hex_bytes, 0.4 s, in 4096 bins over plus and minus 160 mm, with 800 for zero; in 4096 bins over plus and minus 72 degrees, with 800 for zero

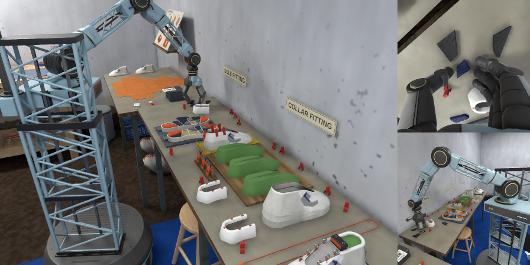R -51 685 1880, 0 100 0, 97 0 -26, 46, tips 0 -36 176, 30 33 178, 0 33 178, -30 34 178. Base. Camera 717, -1 44 90, 100 3 0

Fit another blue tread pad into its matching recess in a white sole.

80080087D8027FD7F9B4480080D804800800800800800800800800800800800800
